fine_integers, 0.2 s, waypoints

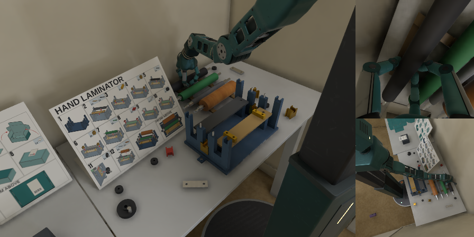R 628 -9 30, 0 0 -100, -96 -26 0, 29, tips 0 -41 153, 13 7 146, -12 7 146. Base. Camera -273 455 695, 69 -30 -66, -45 -89 -7
62833,-861,2968,24936,-19047,-2,2946,0,-4050,15282,1280,739,14614,-1196,691,14575,0,0,0

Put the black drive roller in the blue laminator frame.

62931,-845,3154,24919,-19043,-16,1338,0,257,13275,177,-913,13649,-346,-859,13775,0,0,0
